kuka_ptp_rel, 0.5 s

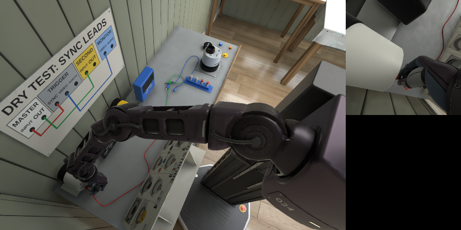R joints 38 66 -89 48 -48 45 -38, 368 -509 830, 69 12 -71, -72 23 -66, 0, tips 11 34 105, 20 48 106, 5 42 106, -8 36 47, -18 35 42. Torso joints 820. Base. Camera 290 -221 1644, -43 -25 -87, -57 82 5

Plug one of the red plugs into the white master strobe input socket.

PTP_REL {A1 -0.61, A2 -3.43, A3 2.09, A4 -9.74, A5 2.38, A6 4.99, A7 -5.59}
SET_thumb({thumb_x 1.1, thumb_y 9.4, thumb_z -5.5})
SET_index({index_x -0.5, index_y -4.9, index_z -2.6})
SET_middle({middle_x -0.1, middle_y -4.2, middle_z -2.2})
